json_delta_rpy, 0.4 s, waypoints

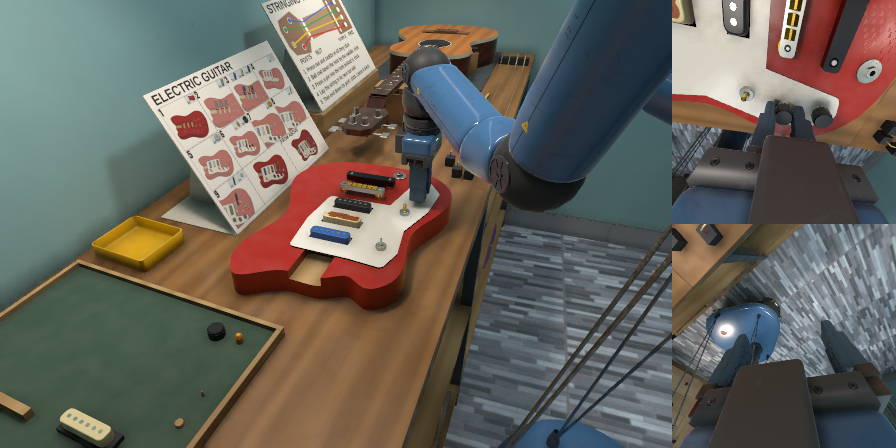R 357 -382 118, 0 0 -100, -5 -100 0, 94. L 471 -22 76, 0 0 -100, 37 -93 0, 24. Base. Camera 8 630 529, 61 -57 -55, -70 -71 -4

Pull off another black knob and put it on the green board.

{"right": {"position": {"x": 0.1, "y": -0.2, "z": 0.1}}, "left": {"position": {"x": 0.2, "y": 3.0, "z": 24.1}, "rotation": {"roll": -0.1, "pitch": -0.1, "yaw": 0.0}, "grip": 0.00}, "base": {"forward": 0.0, "left": -0.1, "turn_left": 0.0}}
